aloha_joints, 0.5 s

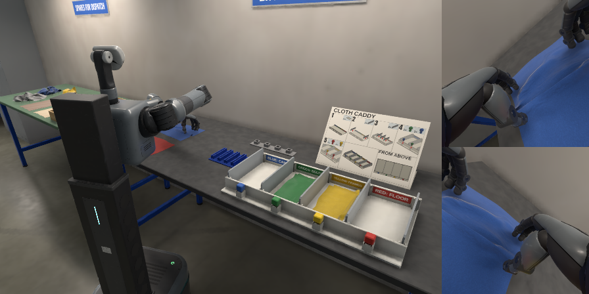R joints 91 33 -104 82 60 -66 106, 690 -43 35, -1 0 -100, 91 -41 -1, 58, tips 17 10 124, 27 84 125, 6 84 125, -16 84 121. L joints 60 31 -49 61 57 -55 11, 765 124 36, 0 -1 -100, -91 42 0, 56, tips 17 -10 123, 27 -83 125, 6 -83 124, -16 -83 121. Torso joints 601. Base. Camera -912 -798 728, 86 29 -43, 30 -95 -4
[1.051, 0.541, -0.853, 1.065, 0.987, -0.955, 0.186, 0.59, 0.017, -0.010, 0.123, 0.027, -0.083, 0.125, 0.006, -0.083, 0.124, -0.016, -0.083, 0.121, 1.580, 0.579, -1.810, 1.437, 1.038, -1.145, 1.850, 0.60, 0.017, 0.010, 0.124, 0.027, 0.084, 0.125, 0.006, 0.084, 0.125, -0.016, 0.084, 0.121, 0.601, 0.000, 0.000, 0.000]

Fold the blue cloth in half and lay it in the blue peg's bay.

[1.043, 0.534, -0.857, 1.055, 0.983, -0.942, 0.182, 0.59, 0.016, -0.010, 0.123, 0.027, -0.083, 0.125, 0.006, -0.083, 0.124, -0.016, -0.083, 0.121, 1.568, 0.569, -1.813, 1.420, 1.029, -1.137, 1.852, 0.60, 0.017, 0.010, 0.124, 0.026, 0.083, 0.125, 0.006, 0.084, 0.125, -0.016, 0.084, 0.121, 0.601, 0.000, 0.000, 0.001]
